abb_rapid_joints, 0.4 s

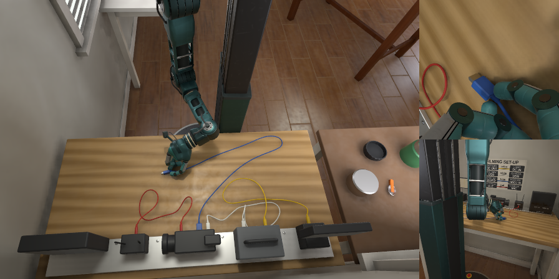R joints -114 -9 101 -74 -88 -76, 143 327 21, 44 41 -80, -82 -17 -54, 24, tips 0 30 106, 13 7 152, -14 8 152. Torso joints 725. Base. Camera 19 675 967, -4 -46 -89, -100 2 3
MoveAbsJ [-113.7,-9.3,100.6,-74.5,-88.3,-76.1], vmax, fine, tool0;
g_MoveTo 23.9;
Set_thumb [0.0,29.8,106.3];
Set_index [13.0,7.5,152.1];
Set_middle [-13.8,8.0,152.1];
Set_torso [725.1];
Set_base [0.0,0.0,0.0];

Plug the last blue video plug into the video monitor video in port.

MoveAbsJ [-113.7,-9.4,100.5,-74.5,-88.2,-76.1], vmax, fine, tool0;
g_MoveTo 0.6;
Set_thumb [0.0,29.9,106.3];
Set_index [-1.8,-0.3,142.7];
Set_middle [6.8,-3.8,140.0];
Set_base [-0.1,0.0,0.0];
